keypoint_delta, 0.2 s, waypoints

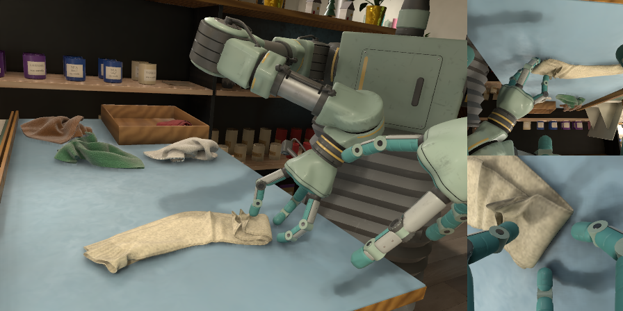R 103 295 598, -49 87 1, 87 49 -1, 60, tips 0 -38 147, 33 19 147, -33 19 146. L 199 168 393, -34 77 54, -53 32 -79, 142, tips 0 82 147, 71 -41 147, -71 -41 147. Base. Camera 320, 3 28 96, 99 -10 0

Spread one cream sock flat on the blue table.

R485497500517514501514500500t500500500i500500500m500500500 L500500500
